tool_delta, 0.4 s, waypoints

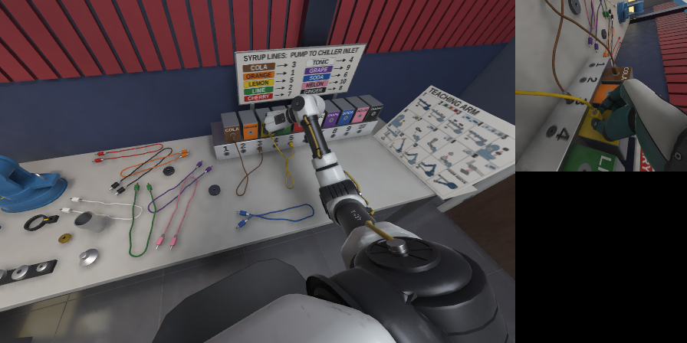R 58 463 619, -15 79 59, -97 0 -25, 2, tips 17 35 124, 16 59 125, 6 46 63, -10 43 56, -22 42 51. Base. Head -25 48. Camera 600, 1 76 65, 100 -1 0

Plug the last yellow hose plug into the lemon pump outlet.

R492496506494500491498t504533483i507469483m500499501r500499500l500500500 B500500500
